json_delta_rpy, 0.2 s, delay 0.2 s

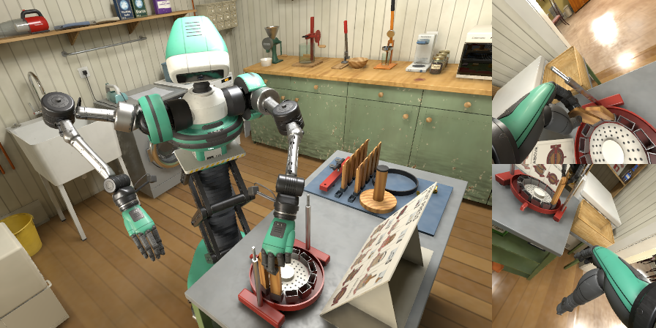R 367 -346 136, 0 -1 -100, 96 26 0, 96, tips 15 -12 123, 21 105 125, 4 106 125, -12 107 122, -28 104 102. L 663 -64 163, 1 0 -100, -61 79 0, 9, tips 15 -33 124, 24 -58 125, 6 -57 125, -10 -43 56, -22 -42 51. Base. Camera 1156 -315 808, -80 33 -50, 43 90 -10

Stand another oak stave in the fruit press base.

{"left": {"position": {"x": 0.2, "y": 0.1, "z": -9.5}, "grip": 0.00}}
